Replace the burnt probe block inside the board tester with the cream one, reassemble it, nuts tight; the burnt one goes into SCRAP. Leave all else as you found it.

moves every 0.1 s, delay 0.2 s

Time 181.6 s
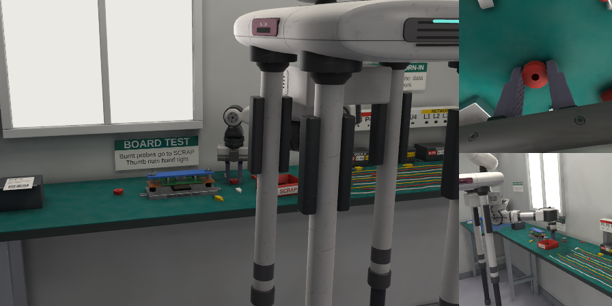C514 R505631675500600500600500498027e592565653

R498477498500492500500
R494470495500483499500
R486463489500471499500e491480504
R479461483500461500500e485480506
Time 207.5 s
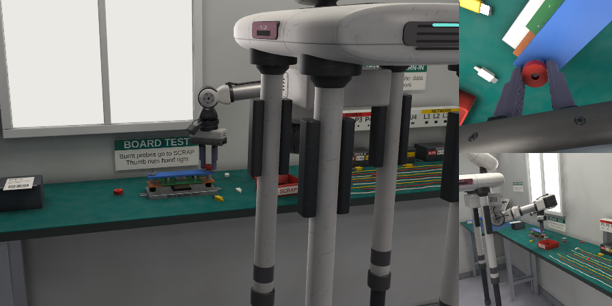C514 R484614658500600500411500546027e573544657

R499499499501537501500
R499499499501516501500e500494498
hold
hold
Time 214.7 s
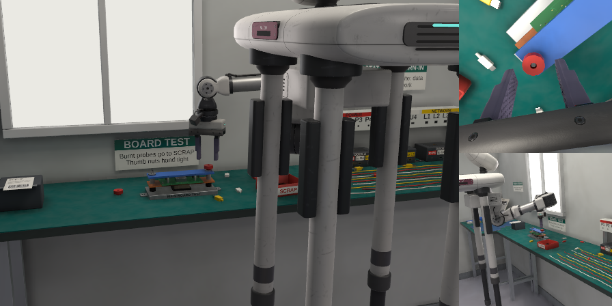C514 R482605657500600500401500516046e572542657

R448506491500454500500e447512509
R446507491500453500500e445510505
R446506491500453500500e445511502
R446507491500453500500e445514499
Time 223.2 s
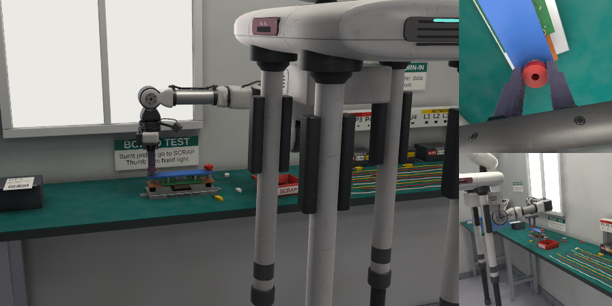C514 R440613646500600500512500401027e528556661

R500503500500565501500e502497500
R500503500500564501500e499494499
R500503500500564501500
R500503500500565501500e499493499
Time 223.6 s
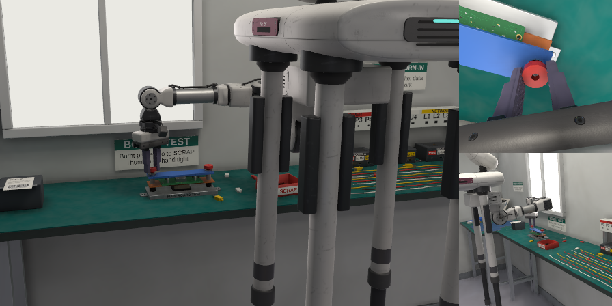C514 R440613646500600500424500435027e529554661

R500503500501565501500
R500503500501565501500
R500503500500564501500e500494499
R500503500500564501500
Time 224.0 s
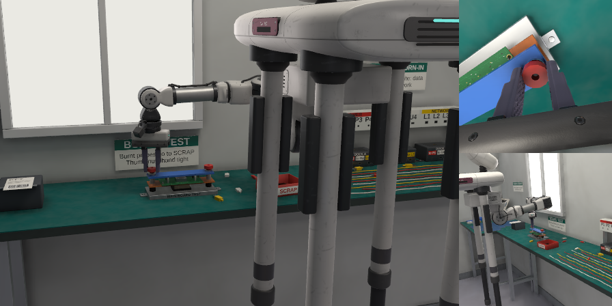C514 R440613646500600500402500518027e529551660

R500503500500561501511e501492499
R500503500500541501500
hold
hold
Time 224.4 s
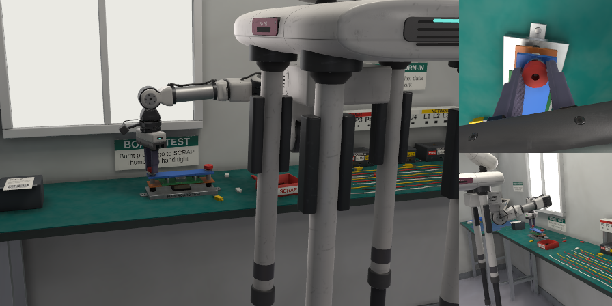C514 R440613646501600500447501585027e528549660

R499500500501497501500
R500499500500477500500
R500500500500455500500e500506501
R500500500500442499500
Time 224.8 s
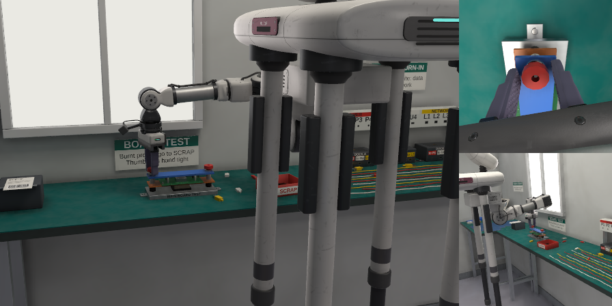C514 R440613645500600500450500587038e529548660

R500499500500439500500e501505501
R500499499500439499500
R500500500500439499500e501506501
R500500499500438499500
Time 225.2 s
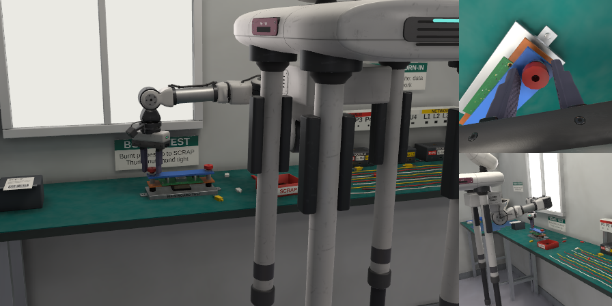C514 R440613645500600500407500536038e529551660

R500499500500438500500e501505501
R500499500500439500500
R500499500500439499500e499503500
R500500500500439499500
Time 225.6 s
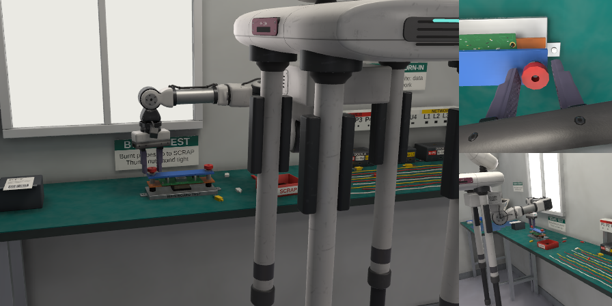C514 R440613645500600500417500445038e529554661

R500500500500439499500e499503500
R500500500500439500500
R500500500500439500500e499502500
R500500500500439499500
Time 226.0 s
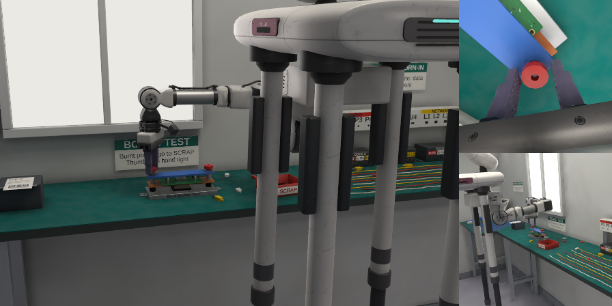C514 R440613645500600500475500403038e529556661

R500499500500439499500
R500500500500438499500e499503500
R500500500500438500500
R500500500500439500500
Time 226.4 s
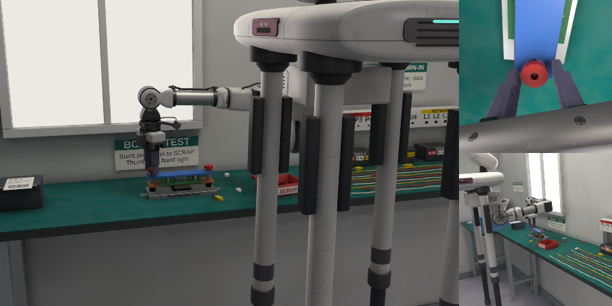C514 R440613645500600500556500417038e528558661

R500500500500439500500e499503500
R500501500500439499500
R500500500500439499500e500500500
R500500500500439500500
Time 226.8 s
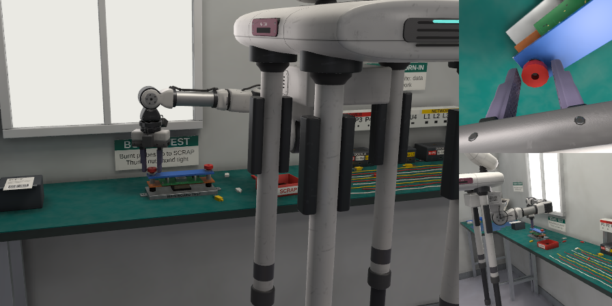C514 R440613645500600500600500498038e528559661

R500500500500438500500e500501500
R501501500500438500500
R500500500500443500462
R500500500500463500500e499500500
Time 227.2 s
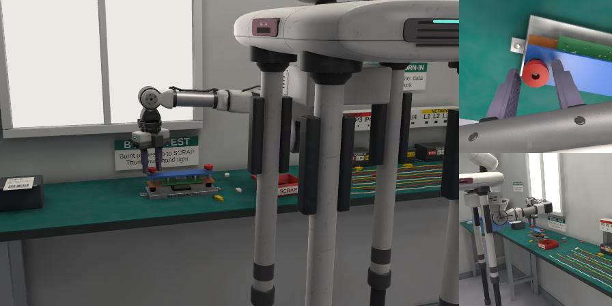C514 R440613645500600500568500574038e528560661

R500500500500484499500
hold
hold
hold
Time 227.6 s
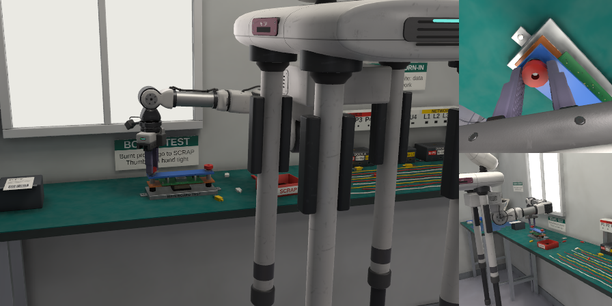C514 R440613645500600500530500596027e528560661

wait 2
R500500500500523501500
R500500500500547501500e500499500
R500500500500560501500
R500500500500561501500e500498500
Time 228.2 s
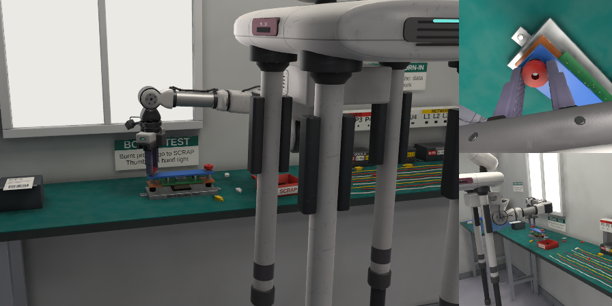C514 R440613645500600500531500595027e528560661

R500500500500561501500
R500500500500562501500e501496500
R500500500500562501500
R500500500500561501500e502494500
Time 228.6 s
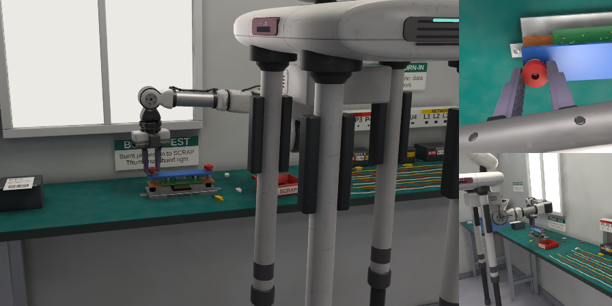C514 R440613645500600500594500534027e528560661

R500500500500561501500
R500500500501561501500e502494500
R501500500501562501500
R501500500501562501500e502495500
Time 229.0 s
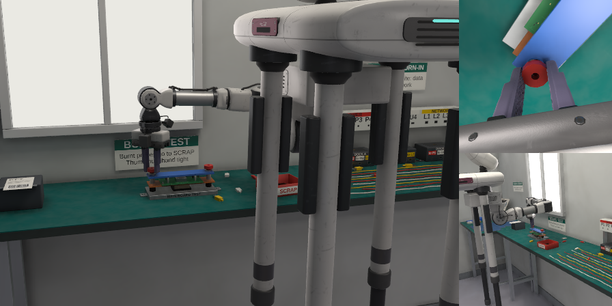C514 R440613645500600499588500452027e528558661

R501500500501561501500
R501500500501561500500e502495500
R501500499500561500500e502495500
R501500499500561500500
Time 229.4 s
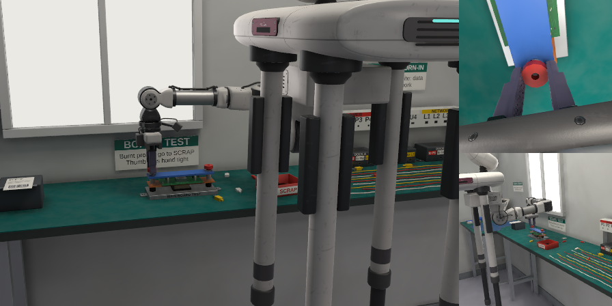C514 R440613645500600500532500405027e528557661

R501500499500561500500e500492499
R501500499500561500500
R501500499501561500500
R501500499500561501500e502495500
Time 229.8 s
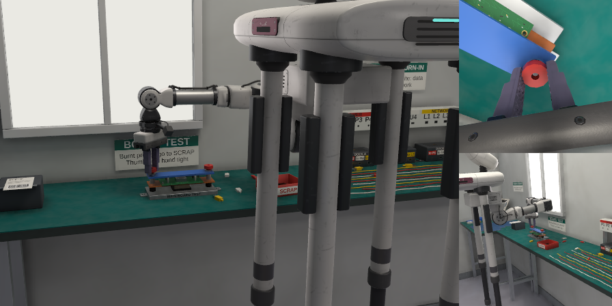C514 R440613646500600500441500419027e529555661

R501500499500562501500
R500500499500562501500e501491499
R500500498500561501500
R500500498501561501500e499491498
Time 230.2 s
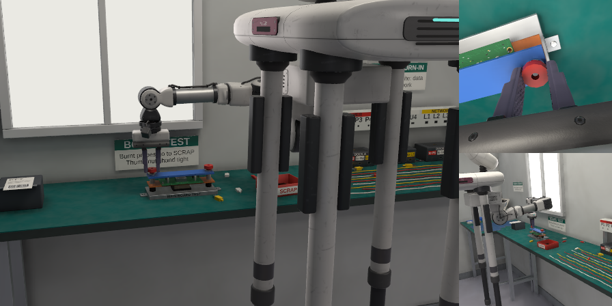C514 R440613646500600500402500479027e529553661

R500500499501561501500
R500500499501557501511e502492499
R500500499500538501500
hold
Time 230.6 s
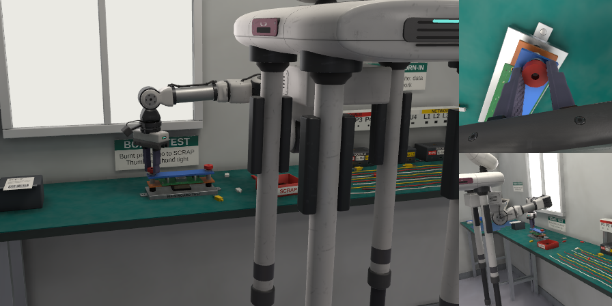C514 R440613646501600500427501568027e529550660

hold
hold
hold
R500500500500496500500
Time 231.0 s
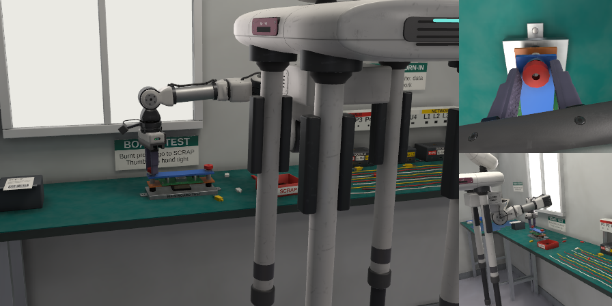C514 R440613645500600499453501588035e529548660

R500500500500477500500
R499500500500455500500e501505501
R500500500500442500500
R500500500500439500500e500506501
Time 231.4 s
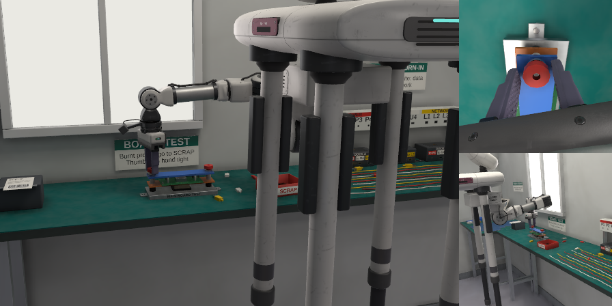C514 R440613645500600500444500583038e529549660

R500500500500439499500
R500500500501439499500e500506501
R500500500500439499500e501506501
R500500500500438500500
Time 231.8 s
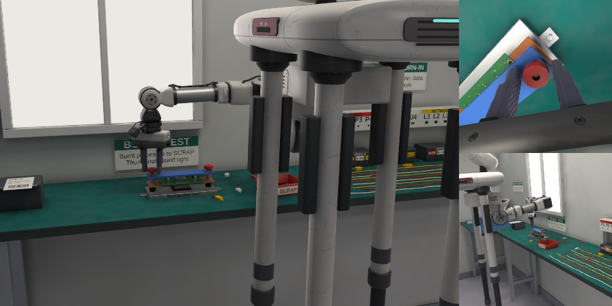C514 R440613645500600500401500515038e529552661

R500500500500438499500e501506501
R500500500500439499500
R500500500500439499500e500501500
R500501500500439500500
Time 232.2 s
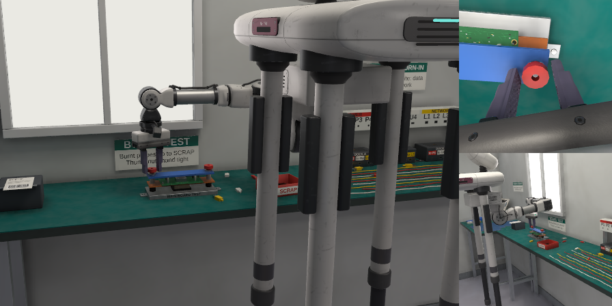C514 R440613645500600500423500436038e529555661

R500500500500439500500
R500500500500439499500e498505500
R500500500500439499500
R500500500500438499500e500501500
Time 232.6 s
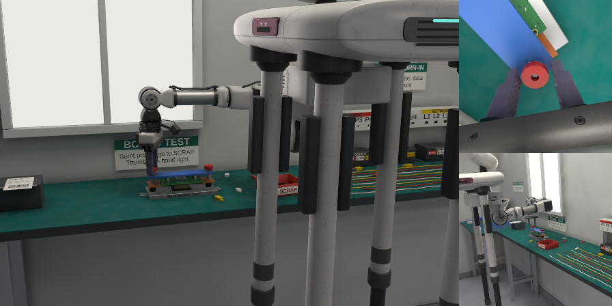C514 R440613645499600500486500401038e529557661

R500500500500438500500
R500500500500439500500e499502500
R500500500500439500500
R500500500500439499500e499503500
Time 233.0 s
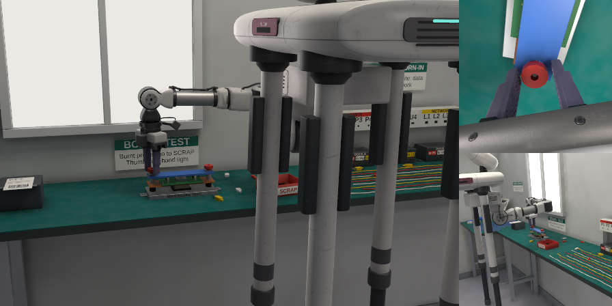C514 R440613645500600500565500424038e529558661

R500501500500439499500
R500500500500439500500e500500500
R500500500500439500500
R500499500500438500500
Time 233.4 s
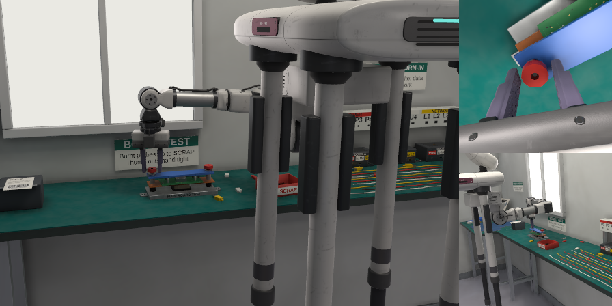C514 R440613645500600500600500498038e528560661

R500500500500438499500e500501500
R500500500500443500462
R500500500500463500500
R500500500500484500500
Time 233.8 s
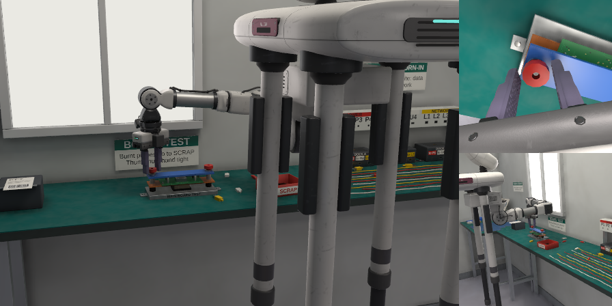C514 R440613645500600500559500581038e528561661

hold
hold
hold
hold
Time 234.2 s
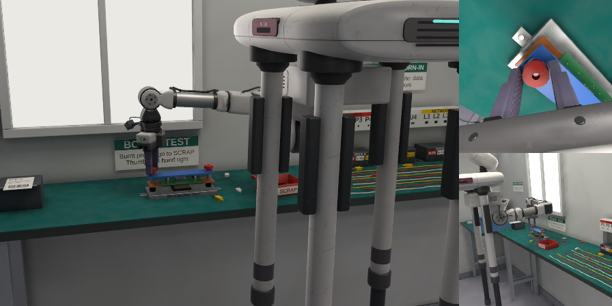C514 R440613645500600500529500596027e528561661

hold
R500500500500523500500e500499500
R500500499500547500500e501496500
R500500500500561501500
R500500500500561501500e501496500
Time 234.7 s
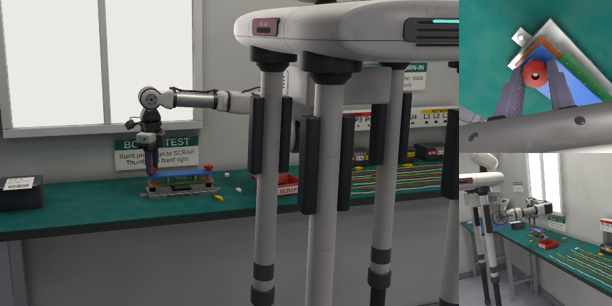C514 R440613645500600500531500595027e528561661

R500500500500561501500
R500500500500561501500
R500500500500561501500e501496500
R500500500501562501500
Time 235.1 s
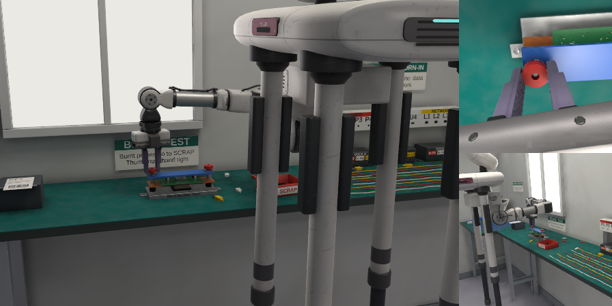C514 R440613645500600500594500534027e528560661

R500500500501562501500
R500500500501561501500e501497500
R501500500500561501500
R501500500501561501500e502494500
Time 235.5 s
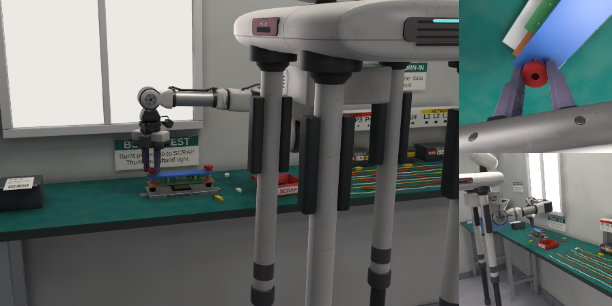C514 R440613645500600500587500451027e528559661

R501500500501562501500
R501500500501561501500e502495500
R501500499501561501500e502495500
R501500499501561501500e500492499
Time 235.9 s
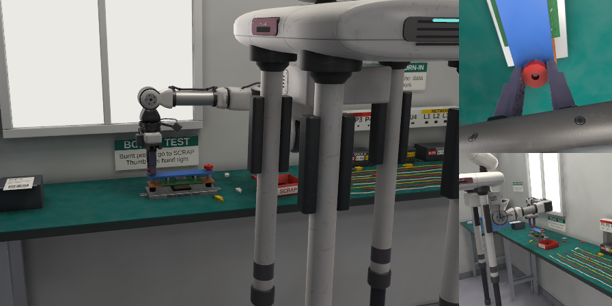C514 R440613645500600499522499402027e528557661

R501500499500562500500
R501500499500561500500e499493499
R501500499500561500500
R501500499500561501500e499492499
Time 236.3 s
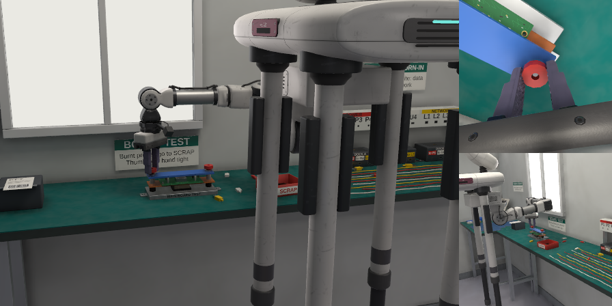C514 R440613646500600500441500419027e529555661

R501500499500562501500
R500500499500561501500
R500500499500561501500e500493499
R500500499500561501500
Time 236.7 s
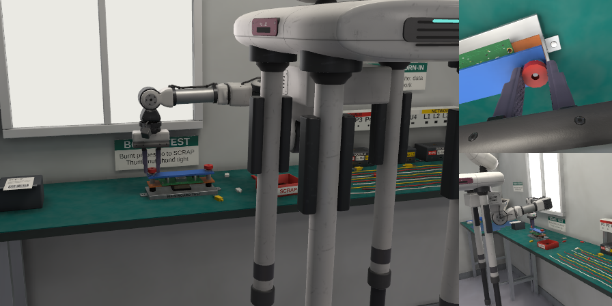C514 R440613646500600500400500490027e529553661

R500500499501561501500e502491499
R500500499501558501511
R500500499501538501500
R500500499501516501500
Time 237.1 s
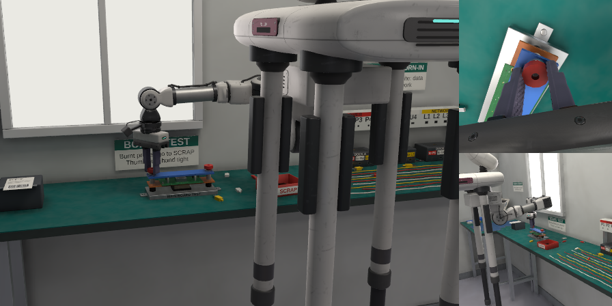C514 R440613646501600500427501568027e529550660

hold
R500500500500496500500e502498500
R500500500500476500500
R499500500500455500500e501504501
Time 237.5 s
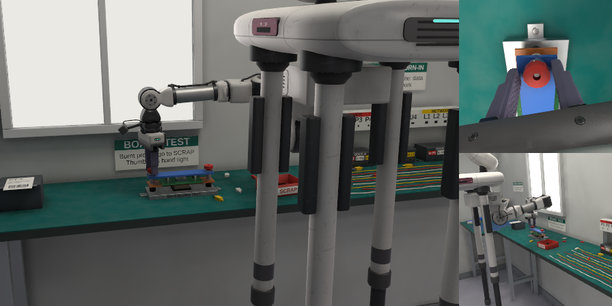C514 R440613645500600500453500589038e529550660

R500500500500442500500
R500500501500439499500e501505501
R500500500500439499500
R499500500500439499500e498504500
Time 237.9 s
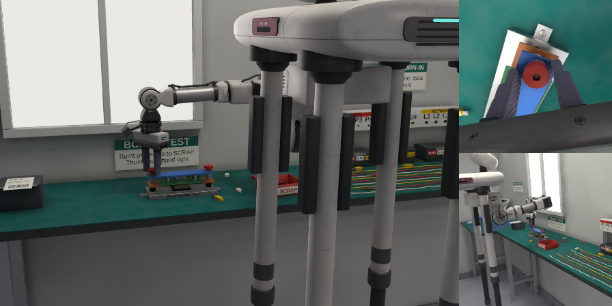C514 R440613645500600500416500555038e529551661

R500500500500439500500
R500500500500438500500
R501500500500438499500e501506501
R500500500500439499500
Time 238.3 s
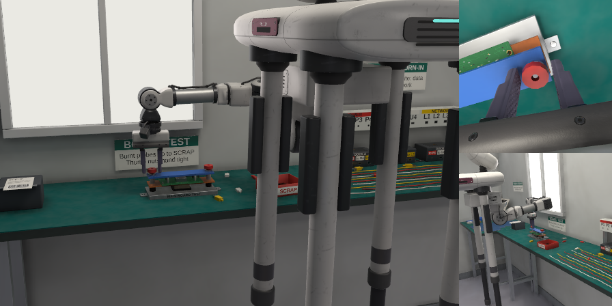C514 R440613645500600500404500474038e529553661

R500500500500439499500e499502500
R500500500500439500500
R500500500500439500500e499502500
R500500500500439499500
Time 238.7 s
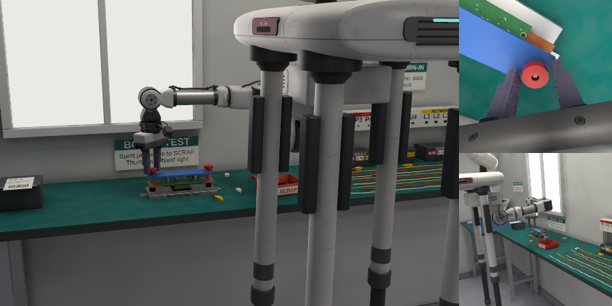C514 R440613645500600500456500410038e529556661

R500500500500439499500
R500500500500438499500e499503500
R500500500500438500500
R500500500500439500500e499502500
